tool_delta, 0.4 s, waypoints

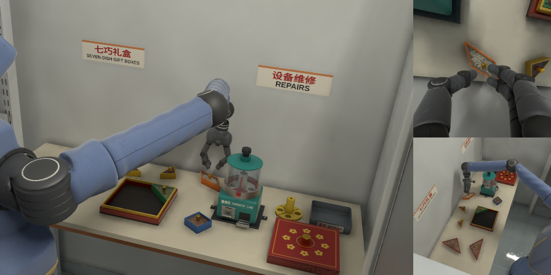R 101 912 1754, -10 99 2, -98 -10 17, 20, tips 0 -22 177, 15 20 178, -15 21 178. Base. Camera 1012, 3 41 91, 100 -8 0

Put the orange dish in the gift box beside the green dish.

R505504522t500500500i500500500m500500500 B500500500
